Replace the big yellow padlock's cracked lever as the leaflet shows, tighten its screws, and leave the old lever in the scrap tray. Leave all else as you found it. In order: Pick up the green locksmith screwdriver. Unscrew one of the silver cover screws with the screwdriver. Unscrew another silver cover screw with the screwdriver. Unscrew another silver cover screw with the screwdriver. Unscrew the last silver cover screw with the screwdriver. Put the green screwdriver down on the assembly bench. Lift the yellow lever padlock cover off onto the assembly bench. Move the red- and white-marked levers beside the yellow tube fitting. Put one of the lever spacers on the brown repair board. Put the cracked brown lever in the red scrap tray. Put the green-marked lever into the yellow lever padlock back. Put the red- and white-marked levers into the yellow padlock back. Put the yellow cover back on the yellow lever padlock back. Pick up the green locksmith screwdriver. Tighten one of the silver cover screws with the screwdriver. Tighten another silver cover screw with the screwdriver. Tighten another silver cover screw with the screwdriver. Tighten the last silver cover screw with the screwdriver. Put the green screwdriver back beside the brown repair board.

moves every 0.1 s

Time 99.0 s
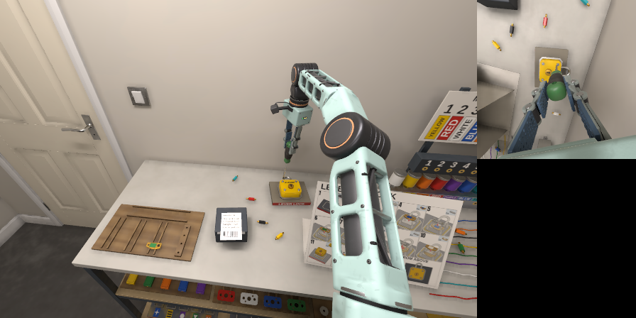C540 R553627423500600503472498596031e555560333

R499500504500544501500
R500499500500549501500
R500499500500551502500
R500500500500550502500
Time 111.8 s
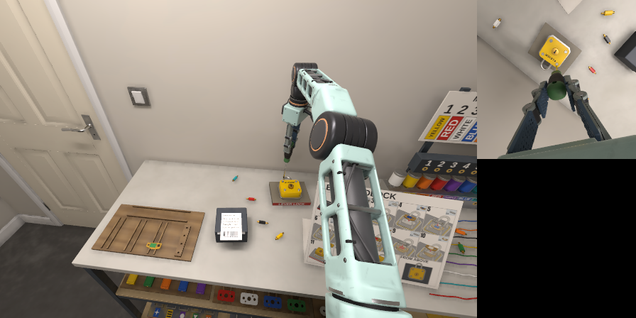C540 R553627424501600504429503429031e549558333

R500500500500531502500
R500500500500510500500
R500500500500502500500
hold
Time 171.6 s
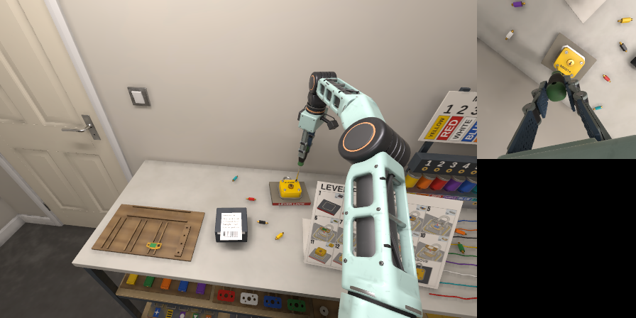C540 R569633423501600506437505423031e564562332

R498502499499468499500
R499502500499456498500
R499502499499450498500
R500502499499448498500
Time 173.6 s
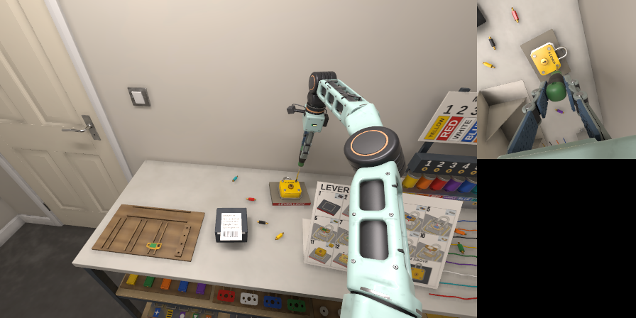C540 R569633423501600504508496600031e568567333

R500502501500449497500
R500502501500449497500
R500502501501449497500
R500502501501453498500
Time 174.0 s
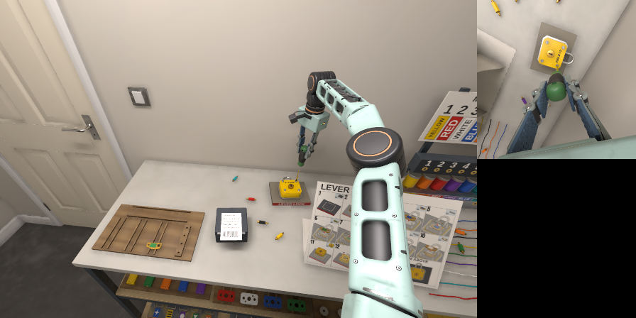C540 R569633423502600505438497578031e569568333

R500502501500470499500
R500502501500489500500
hold
hold
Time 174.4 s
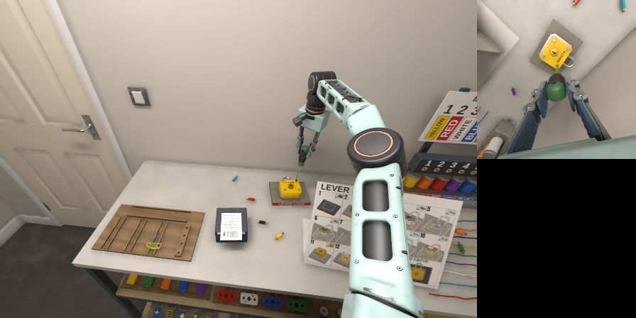C540 R569633423501600505425498566031e569568332

hold
R499485501500504500500
R499471501501510501500
R499476500501526501500e492496503
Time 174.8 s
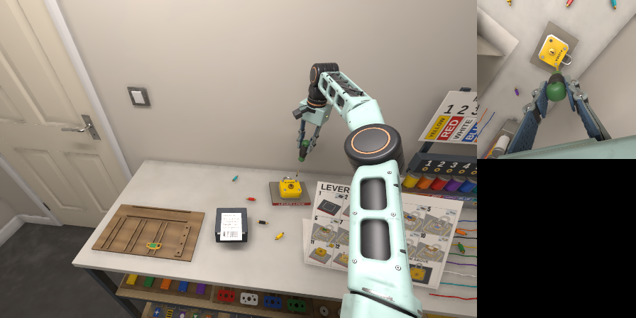C540 R569625423501600505433497574031e567566332

R501492499500541502500
R500501501500548503500
R500500500500550503500
R499499499500549502500
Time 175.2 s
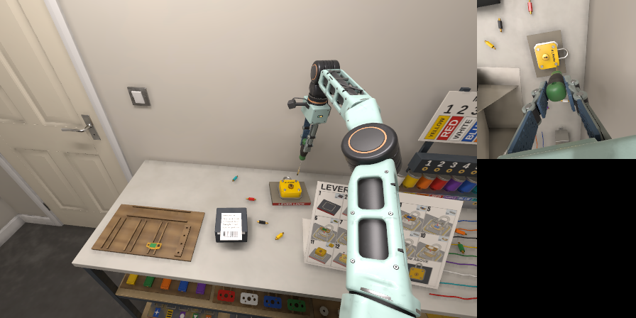C540 R569625423501600505499495600031e566566333

R500500500500549502500
R500500500500549503500
R500499500500549503500
R500499500500549502500e499502501
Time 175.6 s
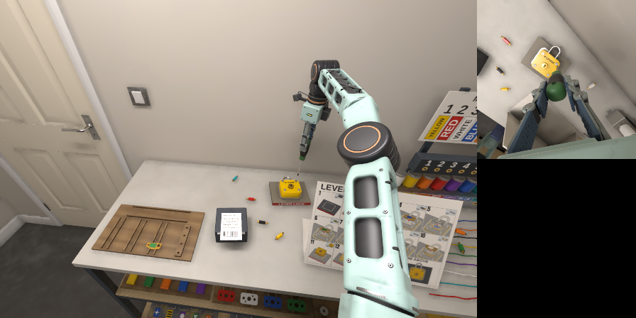C540 R569625423501600504567496574031e564565333

R500500500500549502500
R501500500500549503500
R501500500500550503500
R500500500500550503500
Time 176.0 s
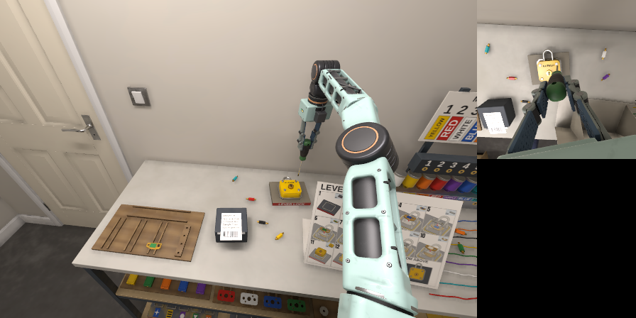C540 R569625423500600504598499518031e564566333

R499500500500549502500
R499499500500549502500
R498499498501547502500
R493500488500532502500e519480485
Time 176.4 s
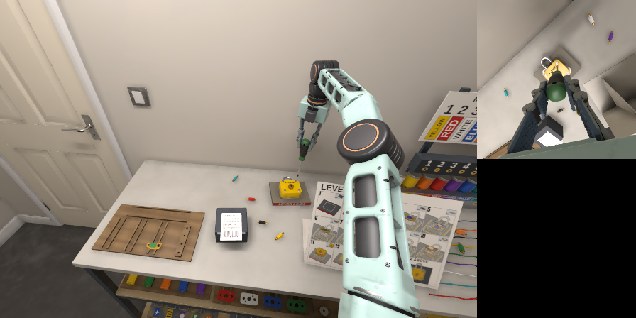C540 R568625422501600504582502443031e564563332

R487499475499517501500e526470476
R479498463499513501500
R473499454499514501500
R471500451498515502500
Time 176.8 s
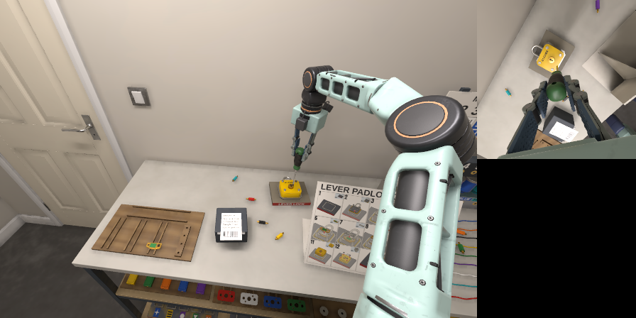C540 R558625406501600504568502427031e574546319

R471500450497515502500e505466469
R473500450497515502500e501469470
R476500449497516501500e497469470
R481500447497517501500e495469467
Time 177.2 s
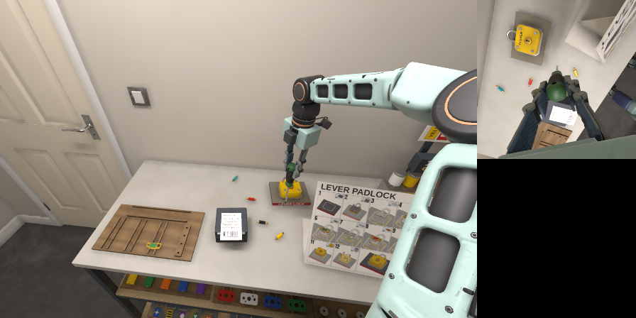C540 R548625387500600502551502414031e574531305

R488500446498517501500e493470463
R497500445498517501500e491470459
R505499445498517501500e489472457
R512499446499517501500e486473454
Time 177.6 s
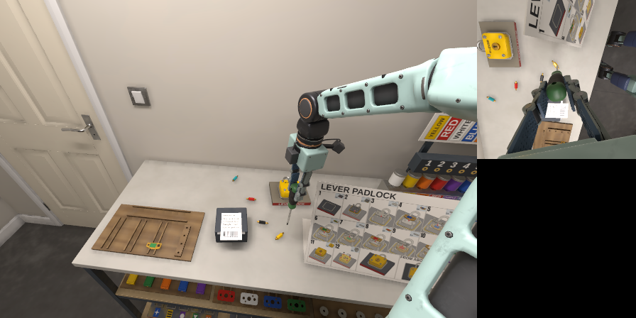C540 R547625360500600501524501403031e570517286

R517499448499516500500e480476454
R520499448498516500500e472478455
R520500449499516500500e462480458
R520506451499516500500e454484465
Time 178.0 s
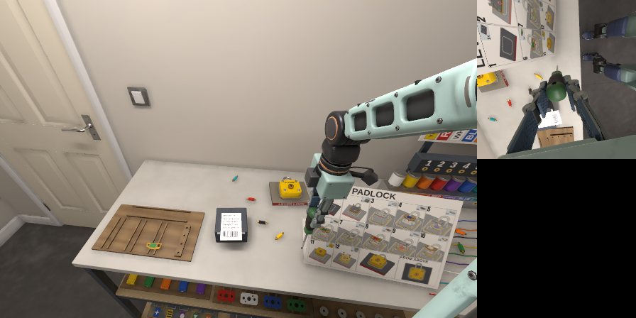C540 R555625338500600502499502400031e557507266

R517514456499514499500e457491480
R504524474498508495500e489499498
R488529492497502489500e524506517
R476525502497500485500e529509531
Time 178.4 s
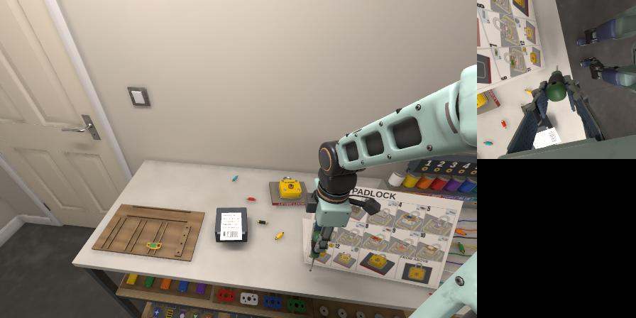C540 R554636328511599498489499401031e551506264

R470519505498500483500e520512542
R471515504499500483500e509515549
R475515504499500484500e499518552
R475518504498500484500
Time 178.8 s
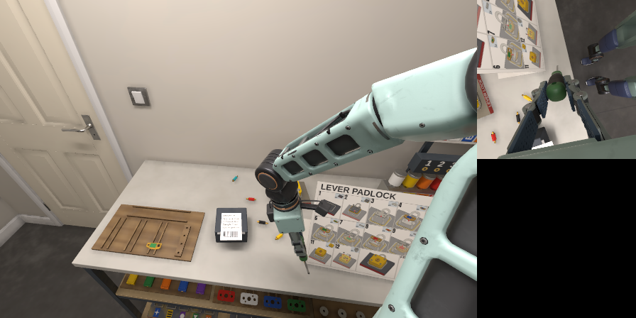C540 R543643330536593495489499401031e556512285

R473522504498500483500
R476526504499500485500
R483527502500500489500
R482528501e467521529
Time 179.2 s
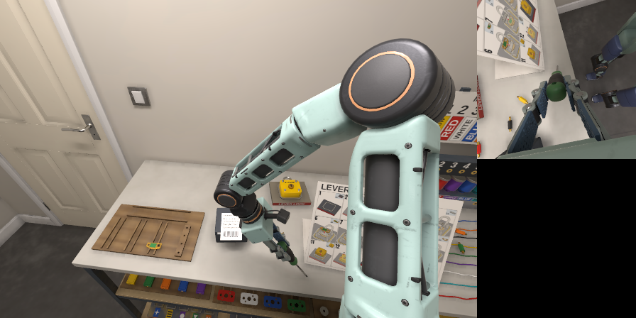C540 R534655331554584493488499401031e546526310

R474529503500499502500e460511514
R469532504501499509500e467506506
R471538504503500515500e481504503
R477537503503500518500e491504503
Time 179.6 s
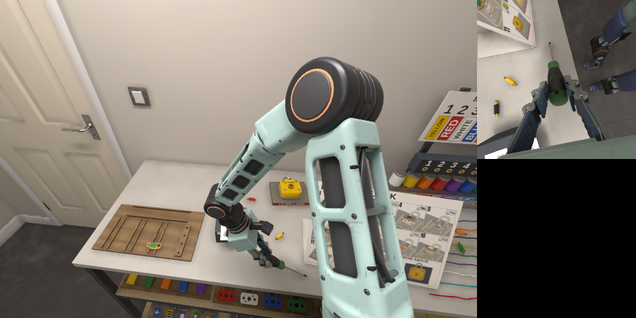C540 R523668333547588494488500401031e532531316

R482534502502500517500e495504503
R488528502502500514500e497503502
R493524501502499512500e497504502
R496520500501500510500e497504503
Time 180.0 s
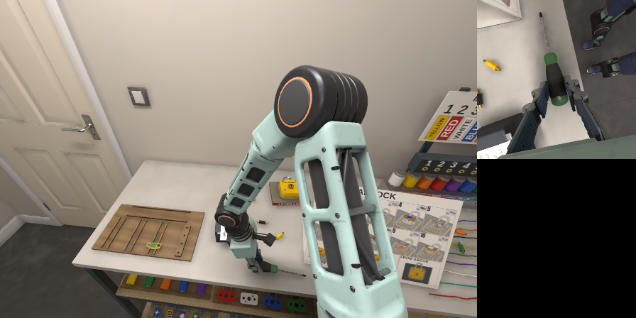C540 R517681333529596497489500401032e528533318

R497518501501500509500e497504503
R498513501501500507500e498503502
R499506500e501501501
hold
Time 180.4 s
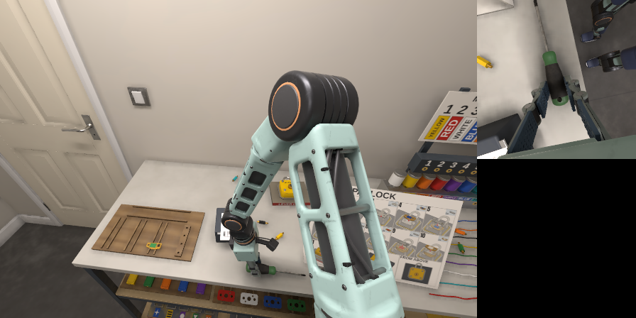C540 R517686334523597498489500401031e526535319

hold
R500501500500500502513
hold
hold
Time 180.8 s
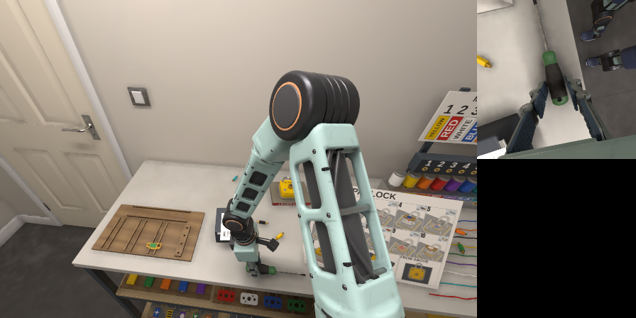C540 R517686333522597498489500401043e526535319

R500500500
hold
R500500500
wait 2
R501489501e501491492
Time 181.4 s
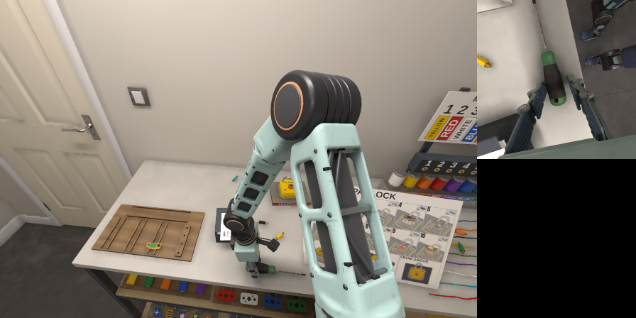C540 R516686333522598498489500401044e527535319

R502476503e503482483
R505466513500499500500e508478479
R509464524499497500504e518481481
R514468535498493501500e526489490
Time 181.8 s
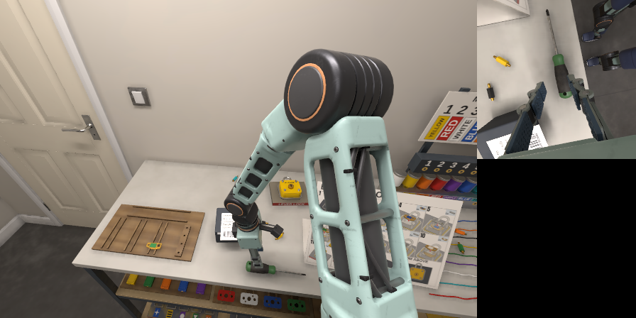C540 R519673339522598498491500400045e531526311

R517476540497488502508e529498499
R518486542497484502500e528506507
R518494543497482503505
R517498541497482503500
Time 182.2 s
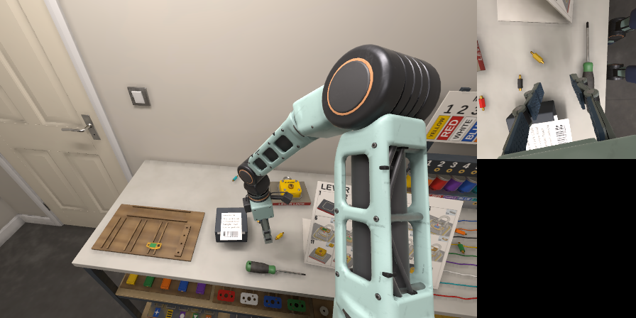C540 R526665357519598498513495401058e543528312

R517500540497482503504
R517500540498482502500
R517500540498482502505
R516500540498481503500
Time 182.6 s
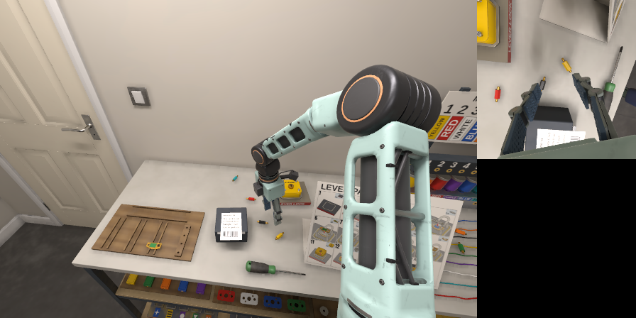C540 R534665374515599498539492408067e552535319

R516501539498482503505e521523514
R517501540499482503500e520525514
R517500540499482503504e517526513
R516500539499481503500
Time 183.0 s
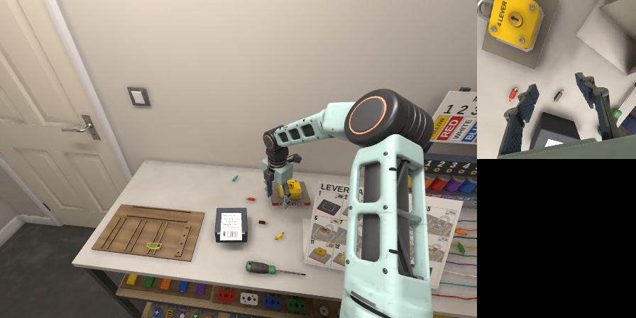C540 R541665391511599498563491423077e560547325

R516500538500481502505
R516500533500482502500
R515500526500482503505
R515500519500481503500
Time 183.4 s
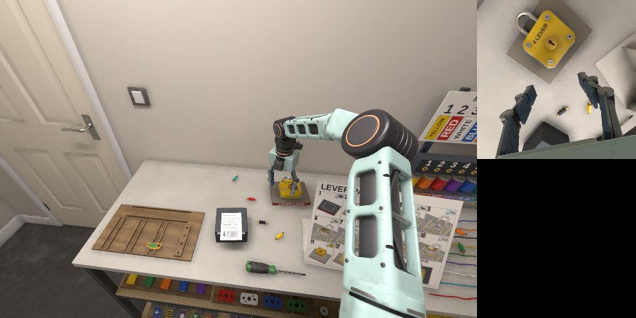C540 R548665405507600498582493443087e564558330

R514500514500482502505
R512500512500482502500
R512501511500482502504
R513500512500482502500
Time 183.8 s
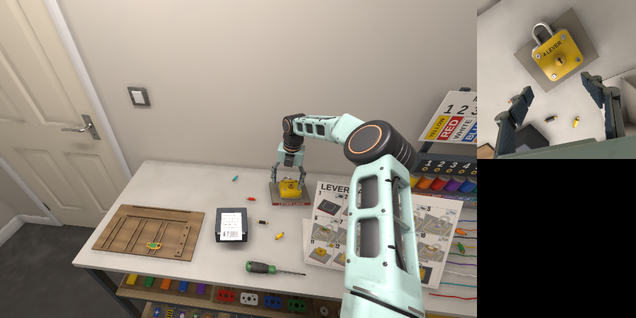C540 R554665411504600499595496469096e568564331

R513500511500482502505
R513500512500481503500
R513502513500482502500
R510510511501488501500
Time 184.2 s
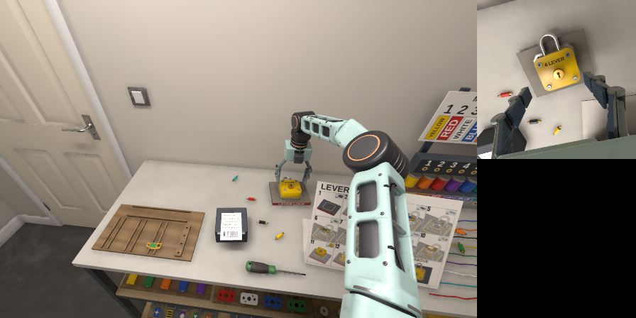C540 R560666416500600499600500496101e569571333

R505517508501494501500
R502513505
R500505502500499500500e500506501
Re502503500
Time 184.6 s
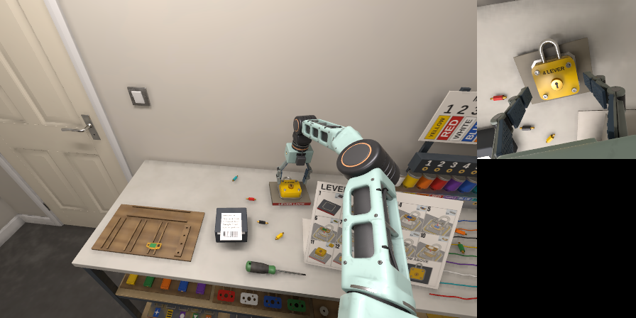C540 R561671418499600499600501502101e569577334

hold
hold
R500506500500501500500
R500512500500502500500
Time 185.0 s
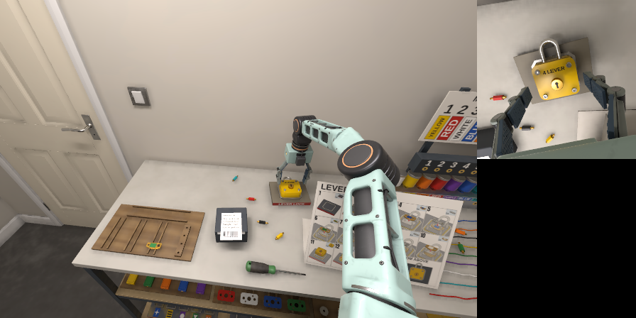C540 R561671419499600500600501502101e569577335

R500515501
R500514501
R500513500
R500511500
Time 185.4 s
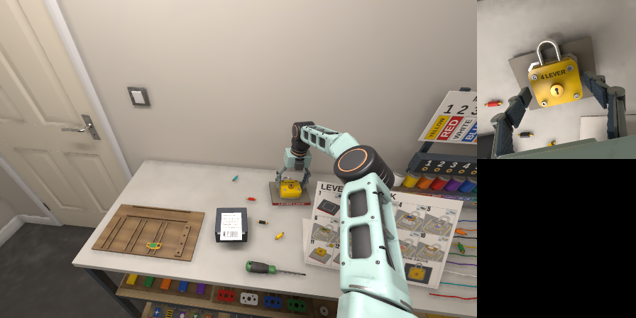C540 R561678419499600499600501500101e568581336

R500507500
hold
hold
hold
R500500500500500500460
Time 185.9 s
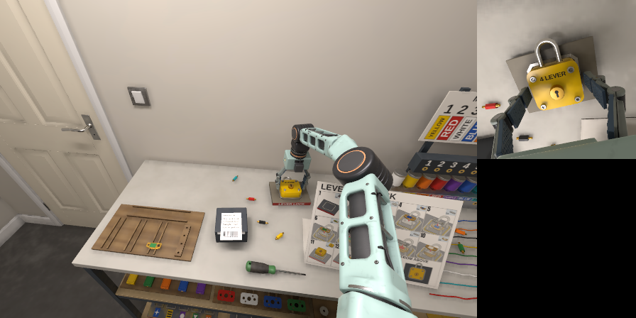C540 R561679419499600500600501500101e568582336

R500500500500500500460
R500500500500500500460
R500500500500500500460
R500500500500500500490
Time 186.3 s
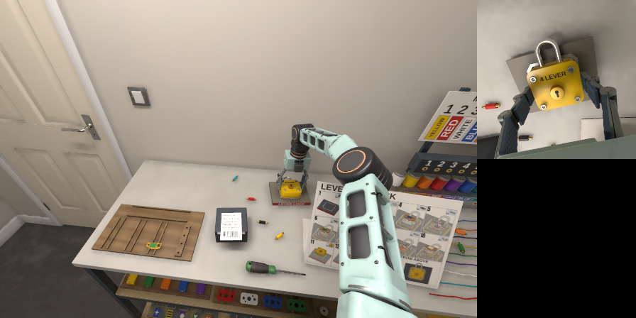C540 R561679419500600500600500500087e568582336

R500500500500500500490
R500500500500500500490
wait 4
R500495500
R500491500
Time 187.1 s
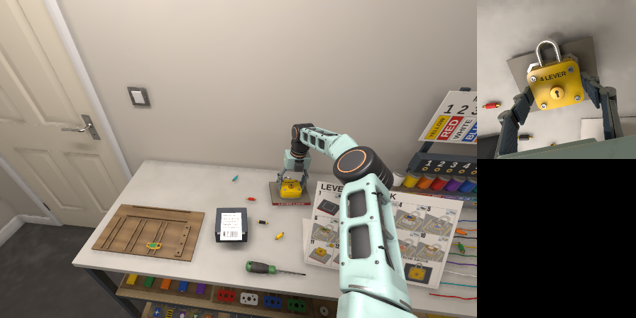C540 R561678418500600500600500500087e568582335

R500492500
hold
R500498500
hold
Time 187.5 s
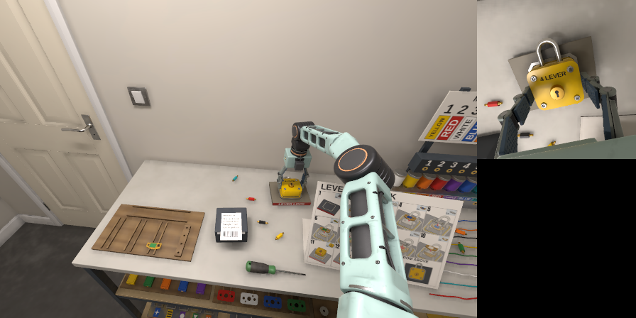C540 R561677418500600499600500500087e568580335

R500496500
R500487500
R499478497500499500500
R492480483
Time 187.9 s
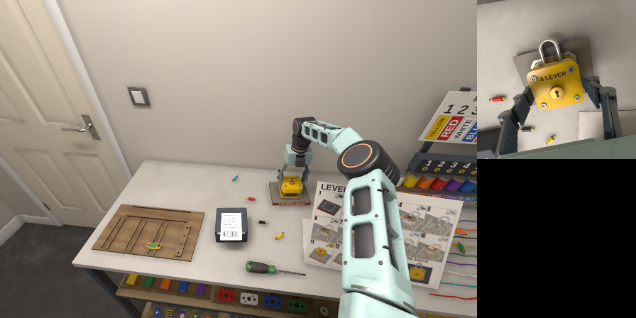C540 R561671417500600500600500501087e569577334

R484489467500499500500e519462482
R479497455e520461479
R478502451e514465480
R478512453e507476486
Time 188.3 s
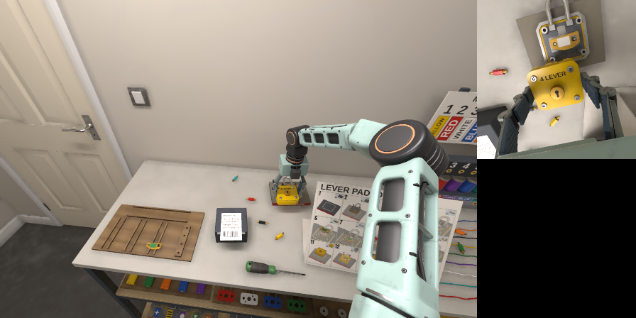C540 R552671399500600501600500502087e576560326

R481521460e503488492
R488528475e500502501
R495530489e499513507
R498526497e499515508
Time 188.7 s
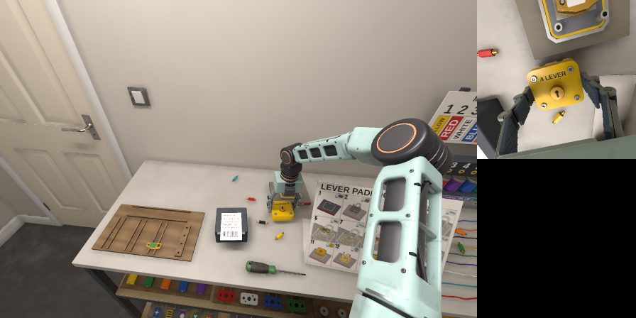C540 R547683389499600499600501502087e576559325

R500518499e499511506
R500507500e500506503
hold
R500500500
hold
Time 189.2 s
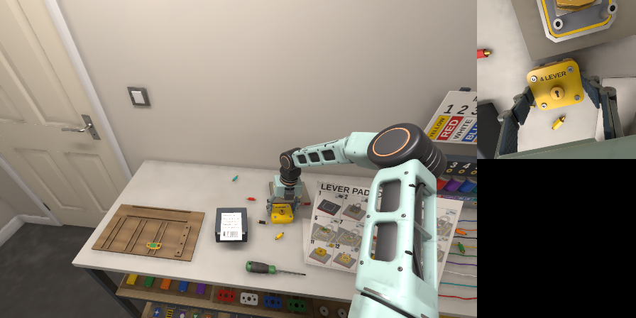C540 R547686389499600500600501502087e577562327

R500501500500500500515
hold
hold
hold
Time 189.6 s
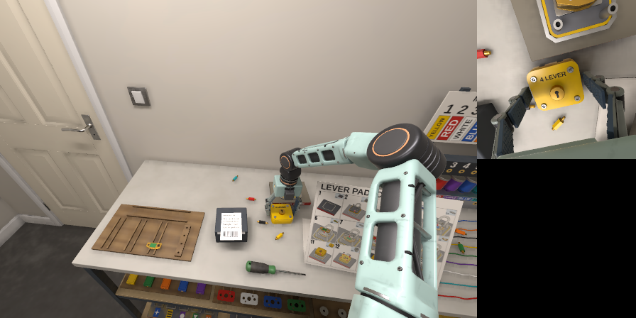C540 R547687389499600500600501502100e577562327

hold
hold
R500490500
R501479502
